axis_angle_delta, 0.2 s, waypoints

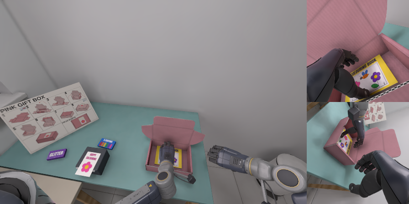R 401 -237 882, 50 0 -87, 15 98 9, 40, tips 15 20 125, 21 74 125, 4 74 125, -12 75 122, -28 77 109. L 437 -22 776, 37 0 -93, -93 -1 -37, 79, tips 15 -1 125, 21 -95 126, 4 -95 125, -12 -96 121, -27 -93 108. Base. Camera 114 13 1448, 74 13 -66, 17 -99 0

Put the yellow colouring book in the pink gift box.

right position: 0.1 0.0 0.0; gripper: 4.0; thumb: 0.0 0.0 0.0; index: 0.0 0.1 0.0; ring: 0.0 0.0 0.0; little: 0.0 0.1 0.0
left position: 0.1 0.1 -0.4; rotation: 0.45 -0.87 0.20 0.6; gripper: 8.4; thumb: 0.1 0.4 0.0; index: 0.0 0.0 0.0; middle: 0.0 0.0 0.0; little: -0.1 -0.3 -0.2
base: 0.0 0.0 0.0
